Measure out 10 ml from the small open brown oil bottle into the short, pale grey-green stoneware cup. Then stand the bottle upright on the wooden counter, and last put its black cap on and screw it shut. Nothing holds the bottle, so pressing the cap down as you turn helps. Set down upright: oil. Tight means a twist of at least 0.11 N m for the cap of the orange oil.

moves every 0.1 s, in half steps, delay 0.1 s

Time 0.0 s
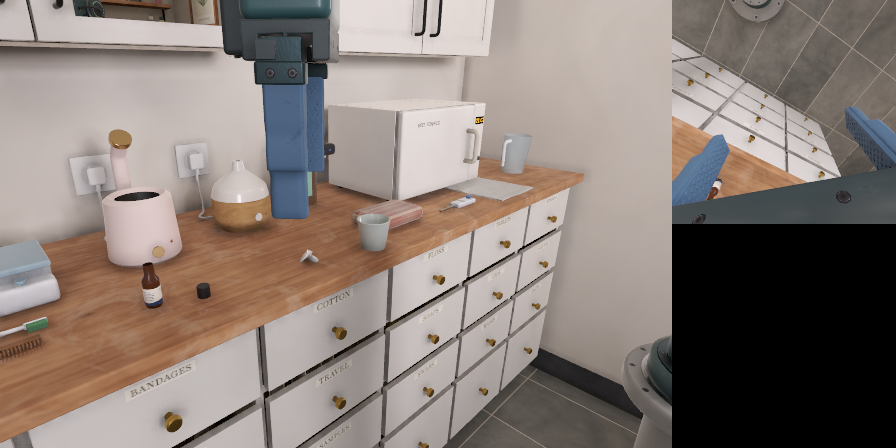C521 R496524321500600500496500400110

hold
R490504506499506502500
R476512512499518504495
R454524525496532507500
R434536536492546512495
R418546548487558515500
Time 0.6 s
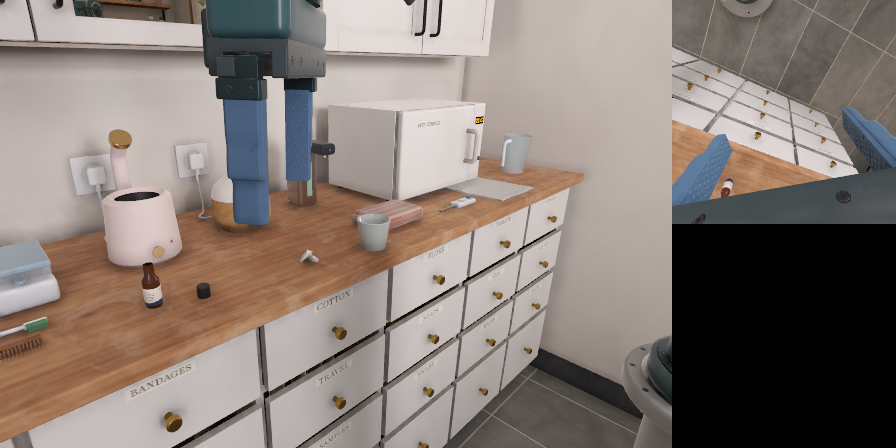C521 R487528325495600498476497403100

R409550558483568516495
R410552564479572515500
R411554567477574514495
R417554568473574513500
R422554572472572513495
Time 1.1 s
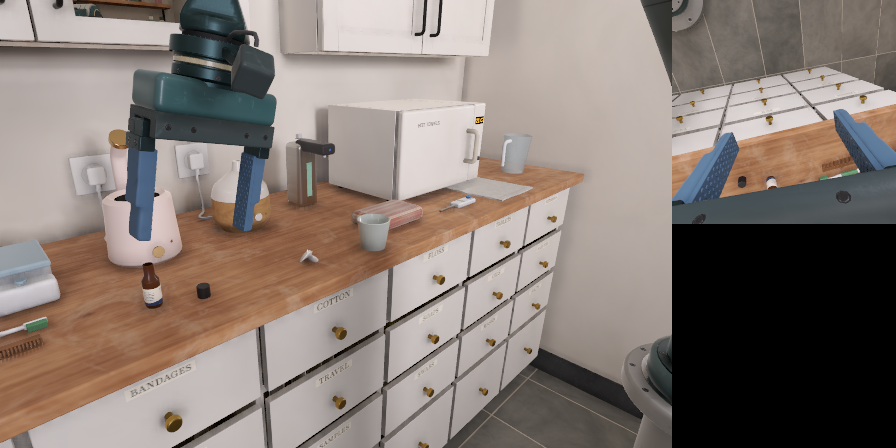C521 R465542341478597488426476438090

R430550572470570512500
R434550575466570511495
R439548577462570510500
R448548577461568508495
R454546576459566507500
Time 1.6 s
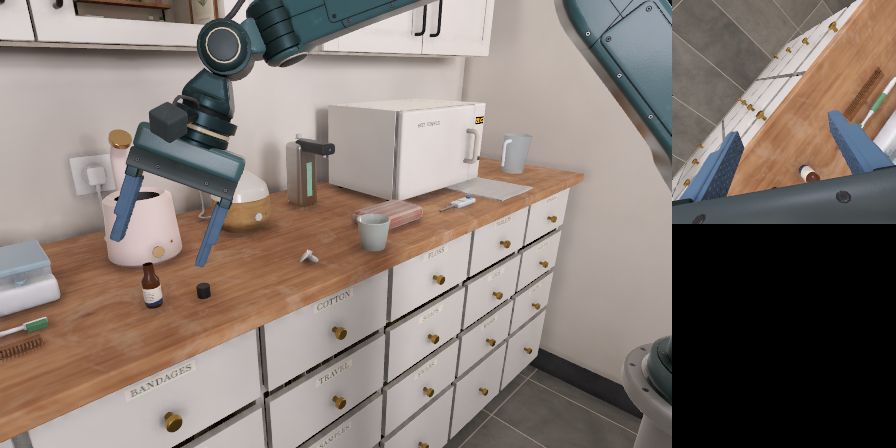C521 R450553358462590479409460494075

R458544576457564507495
R464544579453562506500
R467544580451562505495
R474542578451560505500
R479542577449558505495
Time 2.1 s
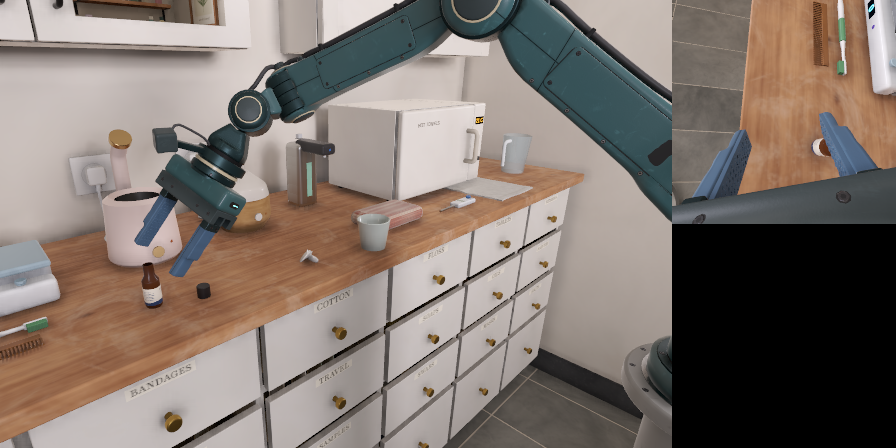C521 R440566380442576471429469563065

R481542576449554505500
R485544570451548505495
R487542555460538503500
R490538535470526502500
R491526516485514502500
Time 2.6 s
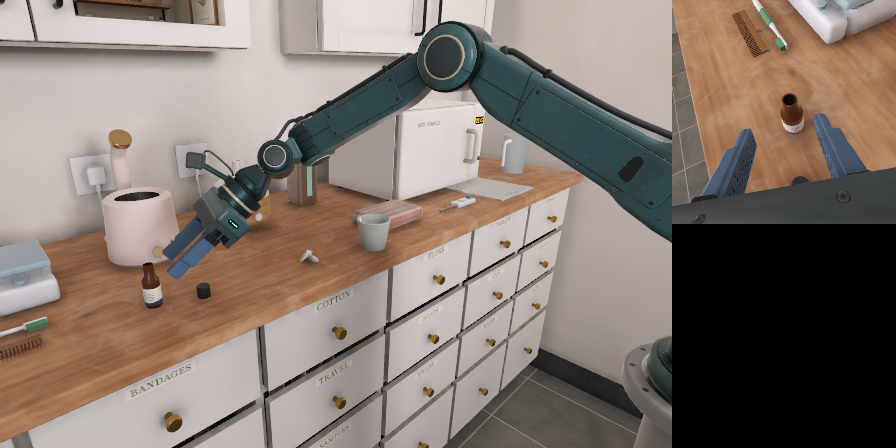C521 R436576395429563469459498591055

R496514507
hold
R500500500500500500500
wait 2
R484514491
R466530482
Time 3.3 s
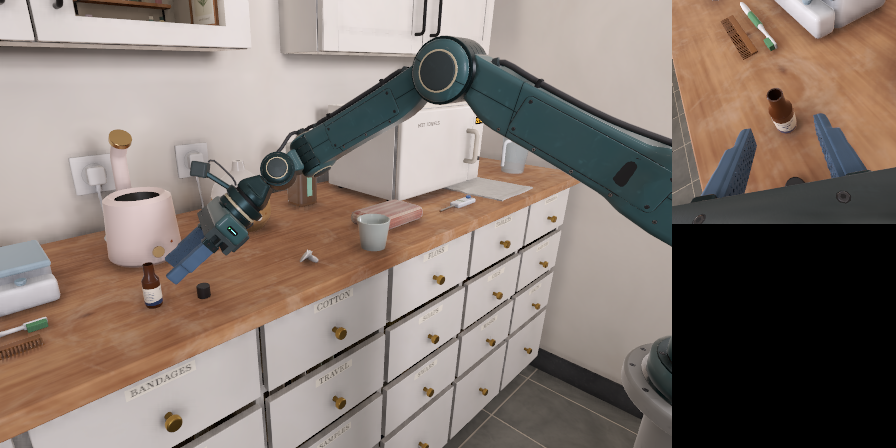C521 R435578396427562470461500592055

R456540478
R461534483
R470526488
R481516493500500500460
R491508495500500500460
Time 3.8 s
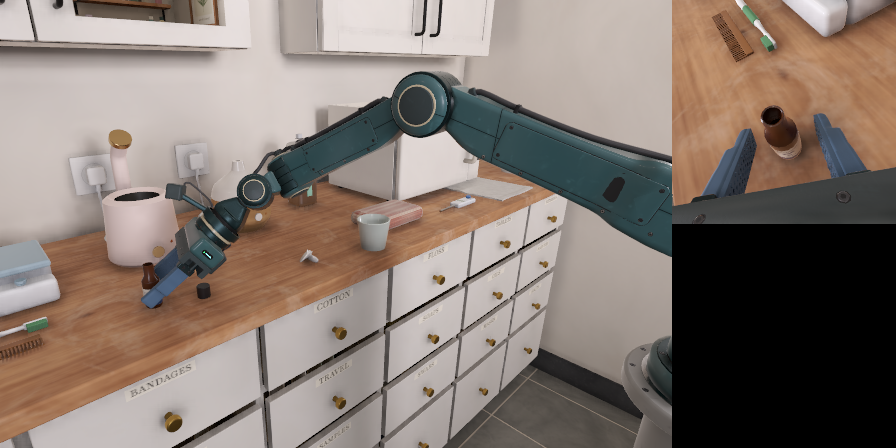C521 R427586392428562469461500592055

R497502497500500500460
hold
R500500500500500500461
hold
hold
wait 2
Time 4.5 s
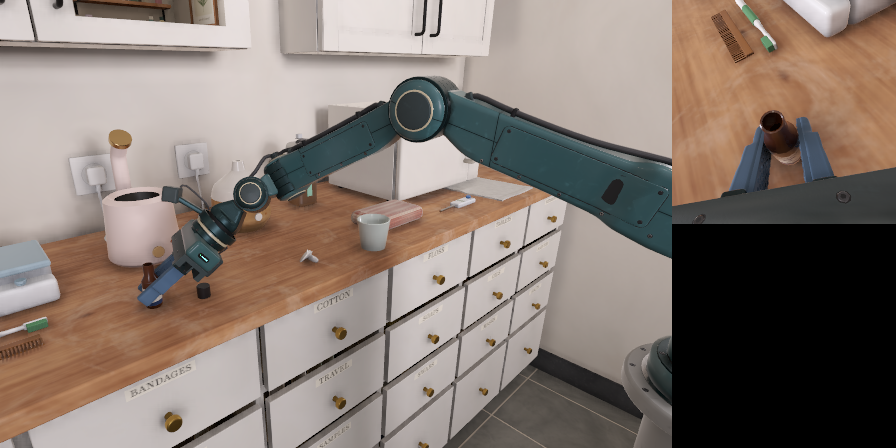C521 R426586391428562469461500592025

hold
R501482502
R507462504
R520438510
R537428516500498500500
R562428532501492496500
R585438544505484491500
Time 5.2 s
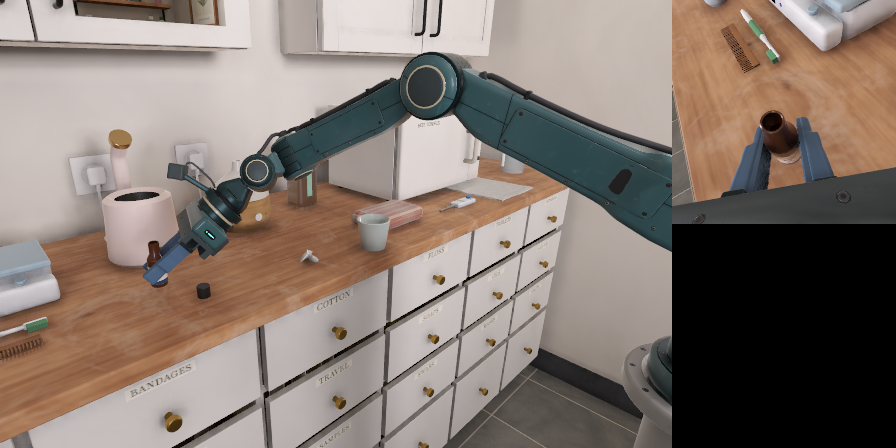C521 R430576393428562469461500592024

R600456552509478484500
R608472559512474478500
R611484564516470473500
R612494566518468472500
R611500570523466471500
